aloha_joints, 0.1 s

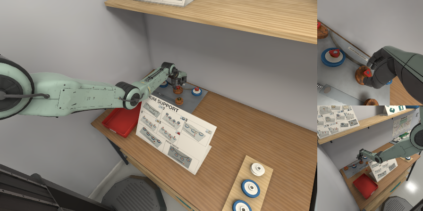R joints -6 38 43 -5 -45 8, 812 79 84, -1 0 -100, 100 0 -1, 40, tips 19 27 149, 31 86 150, 8 86 150, -13 48 80. Torso joints 821. Base. Camera 123 -403 855, 45 47 -76, 62 -77 -10
[-0.097, 0.669, 0.759, -0.082, -0.792, 0.136, 0.35, 0.019, 0.027, 0.149, 0.031, 0.086, 0.150, 0.008, 0.086, 0.150, -0.013, 0.048, 0.080, 0.821, 0.000, 0.000, 0.000]

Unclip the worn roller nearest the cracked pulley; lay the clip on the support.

[-0.098, 0.681, 0.703, -0.087, -0.747, 0.142, 0.35, 0.019, 0.026, 0.149, 0.031, 0.086, 0.150, 0.008, 0.086, 0.150, -0.013, 0.049, 0.080, 0.821, 0.000, 0.000, 0.000]
